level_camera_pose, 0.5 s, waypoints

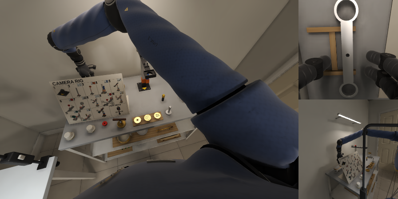R -463 564 614, 3 100 0, 16 -1 -99, 60, tips 0 -42 176, 15 40 178, -15 41 178. Base. Camera 659, 0 78 62, 100 0 0
R384641403503600500516499401060t500500500i500500500m500500500 B500500500

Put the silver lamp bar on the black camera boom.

R382644403501600500526500403060i500501500m500501500 B500499500
